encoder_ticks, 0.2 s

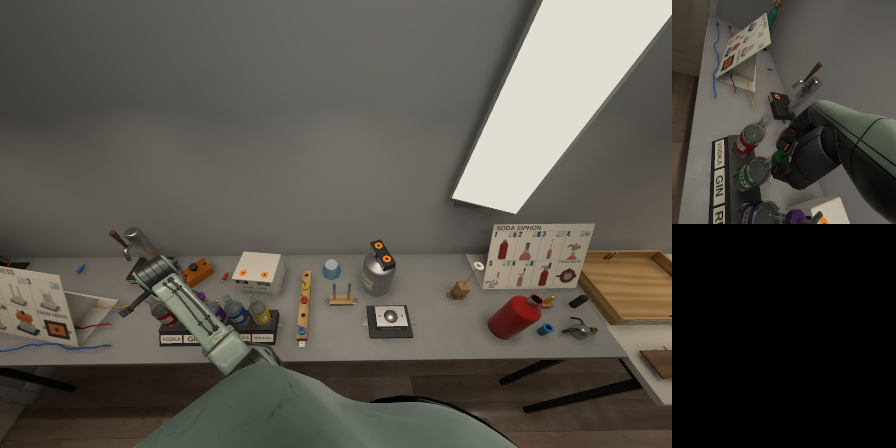R joints -103 34 77 0 -73 1, -99 692 254, 0 0 -100, -22 98 0, 22, tips 19 35 148, 27 77 150, 5 76 150, -16 70 145. Torso joints 821. Base. Head 51 46. Camera 81 62 982, 44 54 -72, 78 -63 0
875,2434,2919,2042,1213,2055,22,19,35,148,27,77,150,5,76,150,-16,70,145,821,0,0,2048,2627,2574

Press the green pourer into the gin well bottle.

876,2434,2920,2042,1210,2054,23,19,34,147,27,79,149,5,78,150,-16,73,145,821,0,0,2048,2628,2574
